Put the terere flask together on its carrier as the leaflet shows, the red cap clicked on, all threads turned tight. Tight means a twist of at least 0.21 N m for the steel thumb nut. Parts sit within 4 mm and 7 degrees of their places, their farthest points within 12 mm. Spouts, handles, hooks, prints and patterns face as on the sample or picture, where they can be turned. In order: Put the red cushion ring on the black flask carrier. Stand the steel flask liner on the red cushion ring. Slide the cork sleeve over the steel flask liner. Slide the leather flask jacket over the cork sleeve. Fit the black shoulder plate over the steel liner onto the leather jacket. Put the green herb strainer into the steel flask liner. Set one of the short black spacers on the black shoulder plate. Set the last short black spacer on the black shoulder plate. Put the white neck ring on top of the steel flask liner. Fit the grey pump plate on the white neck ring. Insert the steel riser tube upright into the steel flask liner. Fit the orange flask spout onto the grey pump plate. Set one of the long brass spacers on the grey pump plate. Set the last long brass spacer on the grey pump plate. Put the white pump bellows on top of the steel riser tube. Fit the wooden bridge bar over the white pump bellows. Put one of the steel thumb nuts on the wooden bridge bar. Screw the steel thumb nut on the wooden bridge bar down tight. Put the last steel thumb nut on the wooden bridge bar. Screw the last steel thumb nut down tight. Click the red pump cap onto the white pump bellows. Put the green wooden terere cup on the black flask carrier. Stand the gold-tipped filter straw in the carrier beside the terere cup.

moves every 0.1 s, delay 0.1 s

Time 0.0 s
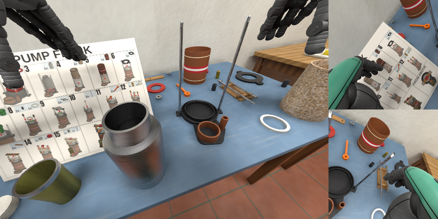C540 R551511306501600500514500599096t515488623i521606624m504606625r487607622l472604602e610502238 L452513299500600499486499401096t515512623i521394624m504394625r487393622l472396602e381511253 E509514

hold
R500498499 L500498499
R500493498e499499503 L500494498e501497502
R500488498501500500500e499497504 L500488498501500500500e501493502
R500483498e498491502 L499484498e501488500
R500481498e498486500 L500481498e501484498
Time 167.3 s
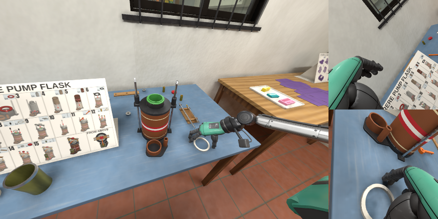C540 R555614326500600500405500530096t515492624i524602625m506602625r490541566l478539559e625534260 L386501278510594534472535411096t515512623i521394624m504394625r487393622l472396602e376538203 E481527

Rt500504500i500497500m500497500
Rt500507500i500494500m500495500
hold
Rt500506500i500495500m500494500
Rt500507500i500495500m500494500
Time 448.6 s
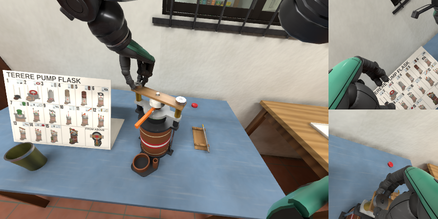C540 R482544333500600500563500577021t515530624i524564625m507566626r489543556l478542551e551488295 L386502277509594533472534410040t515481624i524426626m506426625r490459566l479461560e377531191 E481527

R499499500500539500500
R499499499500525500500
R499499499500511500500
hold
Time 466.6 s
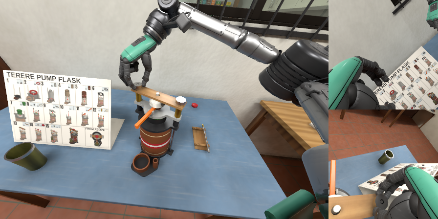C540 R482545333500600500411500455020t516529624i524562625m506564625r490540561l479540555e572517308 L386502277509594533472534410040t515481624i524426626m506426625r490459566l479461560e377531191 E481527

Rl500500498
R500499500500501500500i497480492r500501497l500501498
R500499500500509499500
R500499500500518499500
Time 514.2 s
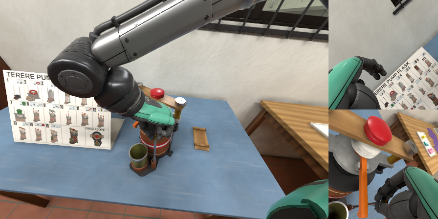C540 R499565298503599490587502549000t516539625i523552625m506556625r491541560l479540555e552482288 L386501277510594533473534410072t515497625i524410625m506410625r490459566l478461560e378531191 E481527

hold
R500507501499500500500
R499516502498500499500
R498522503498501499500
R498523504498501499500
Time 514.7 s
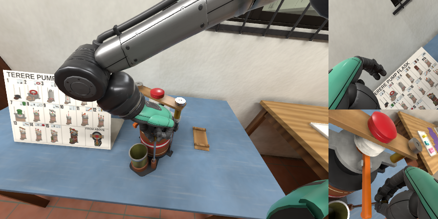C540 R499568298503599489587503549000t516539625i523552625m506556625r491541560l479540555e551483290 L386501277510594533473534410072t515497625i524410625m506410625r490459566l478461560e377531191 E481527

R498519503
R500513501
hold
R500501499
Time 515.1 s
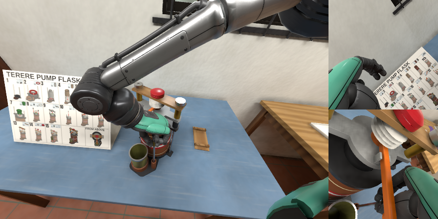C540 R498576299504599487588503548000t516539625i523552625m506556625r491541560l479540555e548487293 L386501277510594533473534410072t515497625i524410625m506410625r490459566l478461560e378531191 E481527

hold
hold
hold
hold
Rt499502499m500497499
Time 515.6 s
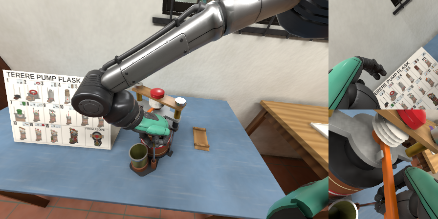C540 R498576299504599487588503548000t516539625i523552625m506556625r491541560l479540555e547487293 L387501277510594533473534410072t515497625i524410625m506410625r490459566l478461560e378531191 E481527

Rt500501500m500499500
Rt500499500i500501500m500501500
Rt500499500i500502500m500501500
Rt500498500i500503500m500502500
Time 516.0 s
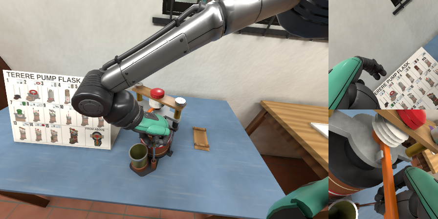C540 R498576299504599487588503548002t516538625i523552625m506557626r491541560l479540555e547487293 L386501277510594533473534410072t515497625i524410625m506410625r490459566l478461560e378531191 E481527

Rt500497500i500503500m500503500
Rt500494500i500506501m500506500r500500501l500500501
Rt500494500i501507501r500500502l500500502
Ri501506501r499500503l500499503
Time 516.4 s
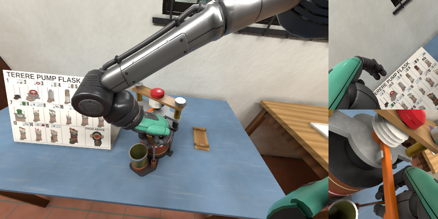C540 R498576299504599487588503548011t516534625i523558625m506561626r491541561l479540555e547487293 L386501277510594533473534410072t515497625i524410625m506410625r490459566l478461560e378531191 E481527

hold
Ri500502500r500500502l500499502
Rr500500502l500500502
R500498500t499500500r500500502
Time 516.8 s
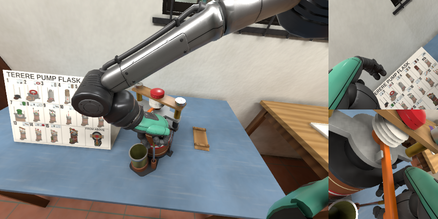C540 R498576299504599487588503548017t516531625i524562626m506563626r490541564l478539558e547487293 L386501277510594533473534410072t515497625i524410625m506410625r490459566l478461560e378531191 E481527

R500490500e503494495
R501481500
R501477499r500499501
R500477499
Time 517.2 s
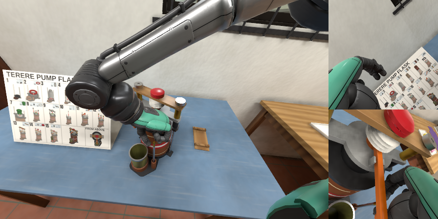C540 R498571299504599487588503548018t515531625i524563626m506563626r490541565l478539559e549485291 L386501277510594533473534410072t515497625i524410625m506410625r490459566l478461560e378531191 E481527

R500486500
R500495500
hold
hold
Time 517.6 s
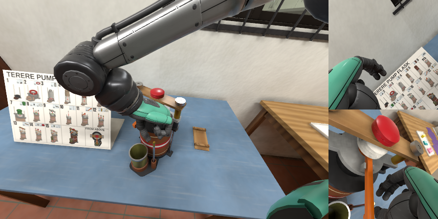C540 R498566299504599487588503548018t515531625i524563626m506563626r490540566l478539559e551483290 L387501277510594533473534410072t515497625i524410625m506410625r490459566l478461560e378531191 E481527

R500495492t500495500i500505500m500504500
R500490484t500490500i500510500m500510500
R500485477t500485500i500515500m500515500
R499481475t500483500i500517500m500517500
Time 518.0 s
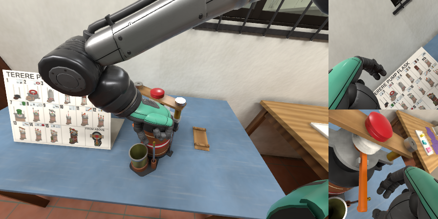C540 R498563295504599487588503548032t515524625i524570626m506570626r490540566l478539559e551482289 L387501277510594533473534410072t515497625i524410625m506410625r490459566l478461560e378531191 E481527

R499470482t500483500i500517500m500516500
R500458490e509487485
R501452496499501500500m500505499e511488485
R501453499e509491487
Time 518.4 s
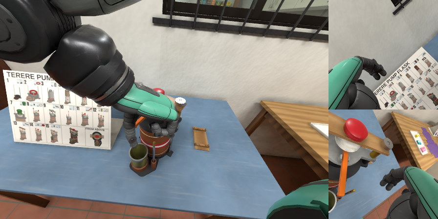C540 R498549288504599487588503548068t515505625i524589626m506588626r490540566l478539559e553478284 L386501277510594533473534410072t515497625i524410625m506410625r490459566l478461560e378531191 E481527

R500463500
R500474500
R500487501
hold
